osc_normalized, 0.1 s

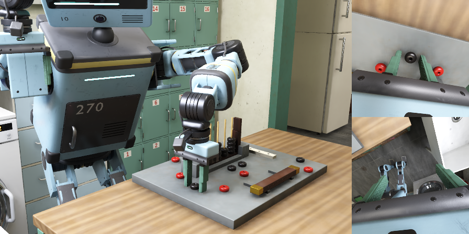R 314 -296 300, 0 0 -100, 0 -100 0, 110. L 564 53 37, 0 -1 -100, -98 -21 0, 40. Base. Camera 1325 -510 476, -81 53 -26, 55 84 1

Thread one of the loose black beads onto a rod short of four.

[0.000, 0.000, 0.000, 0.000, 0.000, 0.000, -1.00, 0.000, 0.000, 0.000, 0.000, 0.000, 0.000, 0.61, 0.000, 0.000, 0.000]
